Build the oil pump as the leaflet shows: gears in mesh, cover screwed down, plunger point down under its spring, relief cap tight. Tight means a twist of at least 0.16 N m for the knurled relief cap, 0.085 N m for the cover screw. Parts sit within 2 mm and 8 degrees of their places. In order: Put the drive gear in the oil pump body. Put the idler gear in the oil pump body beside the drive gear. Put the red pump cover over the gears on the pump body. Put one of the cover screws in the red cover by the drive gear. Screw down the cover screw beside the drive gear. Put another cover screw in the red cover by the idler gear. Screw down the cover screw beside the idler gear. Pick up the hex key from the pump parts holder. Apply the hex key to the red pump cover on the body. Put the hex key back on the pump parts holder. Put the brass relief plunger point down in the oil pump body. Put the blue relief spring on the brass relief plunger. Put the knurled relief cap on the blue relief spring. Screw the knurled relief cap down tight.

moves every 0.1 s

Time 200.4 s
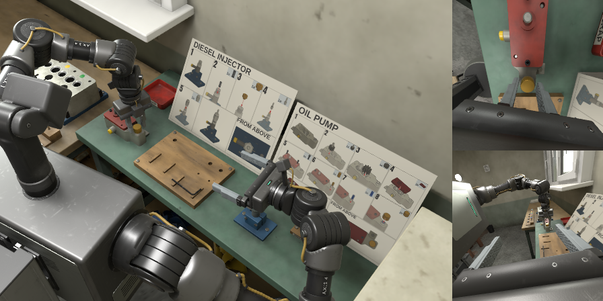C547 R498721440419507558558497581110e542757352 L423779534500600500575500566035e368687524

L500500500500439500500e500499500
L500500500500439500500
L500500500500439500500e499499500
L500500500500439500500e499500500
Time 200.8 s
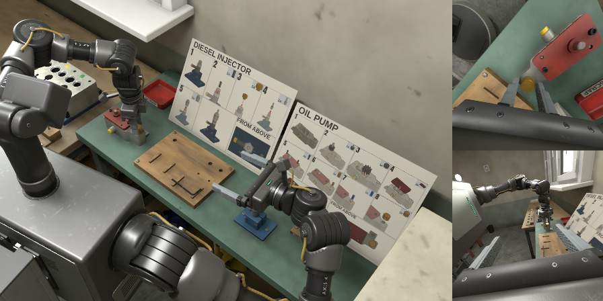C547 R498721440419507558558498581110e542757352 L423779534500600500502500600035e368687524

L500500500500440500500e499499500
L500500499500452500500e499498500
L499500500500473500500
hold
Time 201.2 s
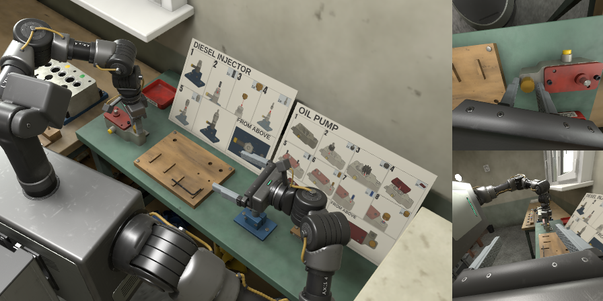C547 R498721440419507558558497581110e542757352 L423779534499600500450500587035e368687524

hold
L500499500500500500465
hold
hold
hold
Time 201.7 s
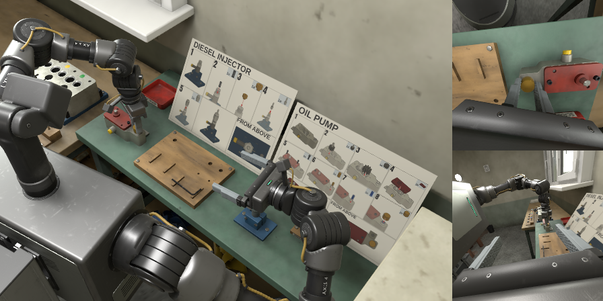C547 R498721440419507558558498581110e542757352 L423779534499600500450500587027e368687524

L500500500
hold
L500500500500512500500
L500500500500533500500e501493499
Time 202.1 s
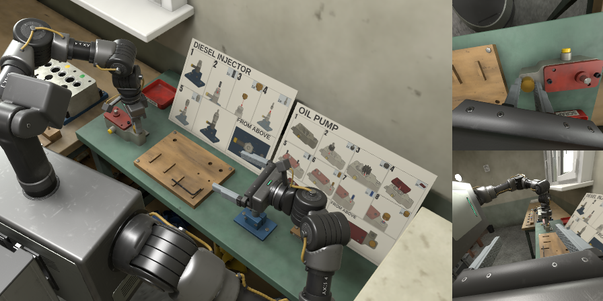C547 R498721440419507558558497581110e542757352 L423779534499600500454500589027e368686524

L500500500500550500500
L500500500500557500500e504486497
L500500500500558500500
L500500500500558500500
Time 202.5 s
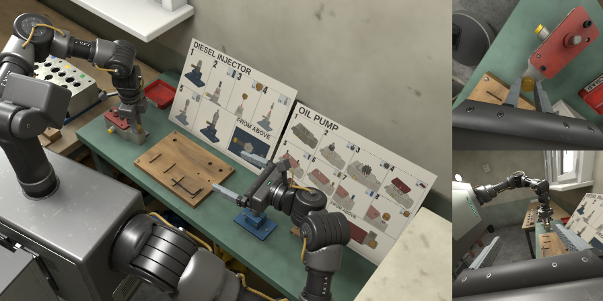C547 R498721440419507558558498581110e542757352 L423779534500600500532500595027e370682523

L500500500500558500500
L500500500500557500500
L500500500500557500500e501496499
L500500500500558500500
